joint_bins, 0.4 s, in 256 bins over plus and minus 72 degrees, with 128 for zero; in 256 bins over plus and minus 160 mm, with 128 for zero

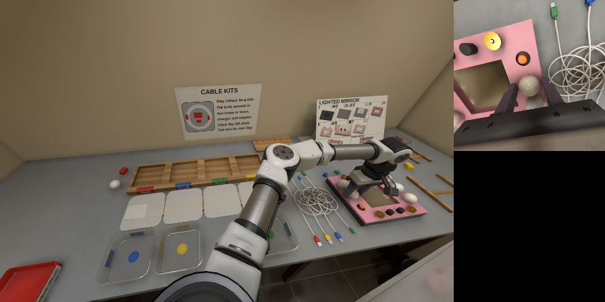R joints 42 94 93 65 86 89 85, 419 -622 52, 1 -1 -100, 19 98 -1, 50. Torso joints 575. Base. Head -20 40. Camera 250 -29 576, 72 -26 -64, -34 -94 0

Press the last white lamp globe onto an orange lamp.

128 130 127 128 127 130 128 125 128 128 128 128 128 128
